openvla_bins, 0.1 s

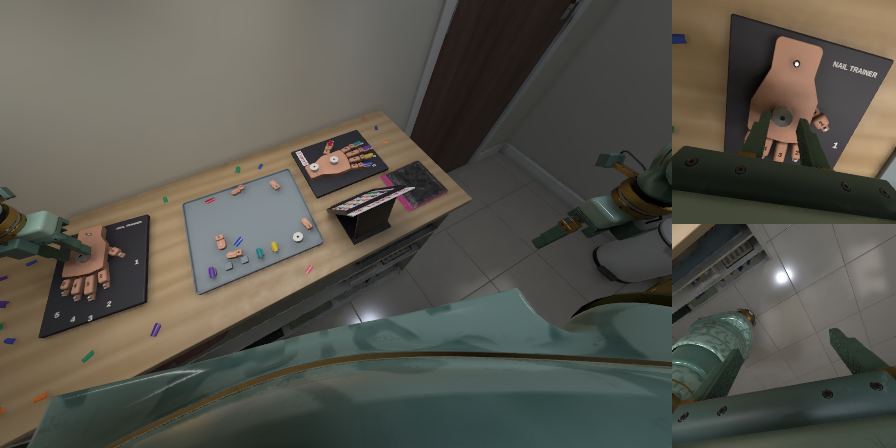R 476 26 464, 0 49 87, 98 -18 10, 110. L -610 67 520, -1 49 87, 93 -32 19, 34. Base. Camera 549, 0 -49 -87

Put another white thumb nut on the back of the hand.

128 128 128 128 128 128 255 138 126 128 128 124 121 85 128 128 128
